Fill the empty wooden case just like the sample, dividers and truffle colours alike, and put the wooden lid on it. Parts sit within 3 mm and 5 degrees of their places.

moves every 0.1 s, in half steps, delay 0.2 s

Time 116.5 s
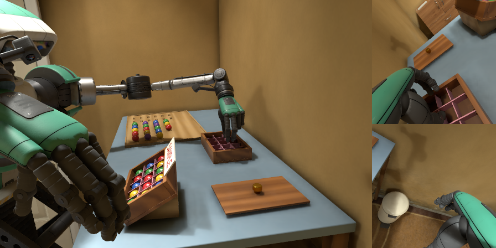C516 R468540311500600500598500481096t515488623i521606624m504606625r487607622l472604602e371526295 L531576467501600493483507598038t515480625i524427626m506427626r490460566l479461559e449536512

B513459554
B511467544
L497500507 B506480527
hold
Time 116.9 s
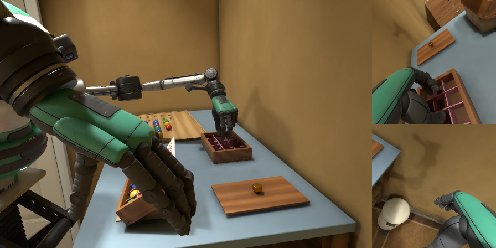C516 R488541310500600501600500497096t515488623i521606624m504606625r487607622l472604602e392526282 L527576475502600494468507594038t515480625i524427626m506427626r490460566l479461559e438536507

B500499502
B501499502
B501497504
B501496504
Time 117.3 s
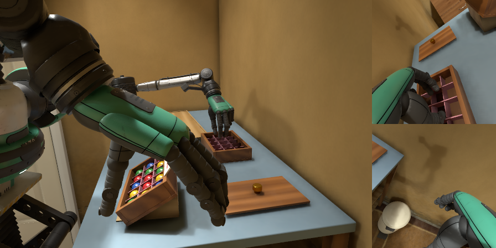C516 R490540312500600500600500499096t515488623i521606624m504606625r487607622l472604602e396526280 L525576477502600493466507594038t515480625i524427626m506427626r490460566l479461559e437536507

B501495505
B502495507
B502494509
B502493509
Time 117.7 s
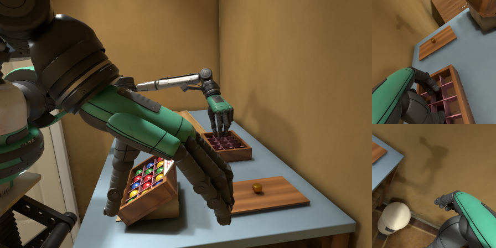C516 R492541311500600500600500500096t515488623i521606624m504606625r487607622l472604602e398526279 L525576477502600493464507593038t515480625i524427626m506427626r490460566l479461559e436536506

B502492510
B503491511
B503491512
B503490513
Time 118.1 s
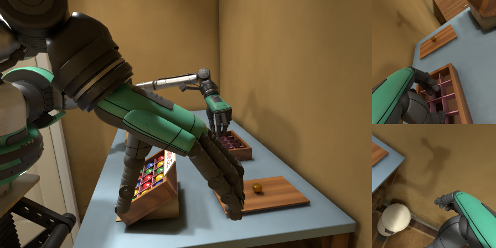C516 R496540312500600500600500504096t515488623i521606624m504606625r487607622l472604602e403526277 L524576479502600493461507592038t515480625i524427626m506427626r490460566l479461559e434536505

B503490513
B503490514
B503490514
B503489514
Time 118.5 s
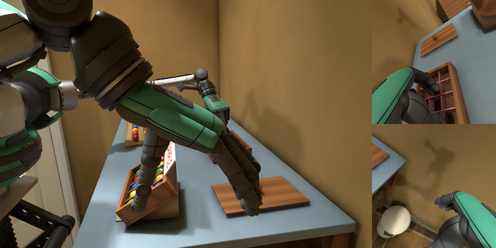C516 R500540313500600500600500507096t515488623i521606624m504606625r487607622l472604602e409526275 L523576481502600493459507591038t515480625i524427626m506427626r490460566l479461559e432536504

B503488514
B503489515
B503489515
B503489514
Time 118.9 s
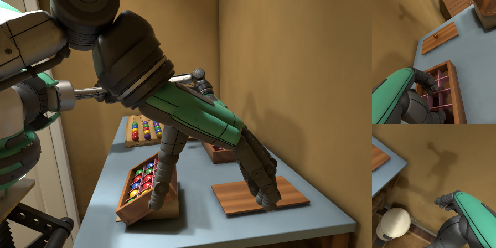C516 R506540314500600500599500511096t515488623i521606624m504606625r487607622l472604602e416526272 L520576483503600493454507589038t515480625i524427626m506427626r490460566l479461559e429536502

B503489514
B503490514
B503490513
B503490512
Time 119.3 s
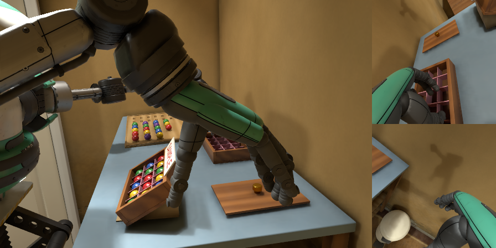C516 R510540316500600500599500515096t515488623i521606624m504606625r487607622l472604602e422526270 L519576485503600493451507587038t515480625i524427626m506427626r490460566l479461559e426536501

B503491512
B503492511
B502492510
B502493509
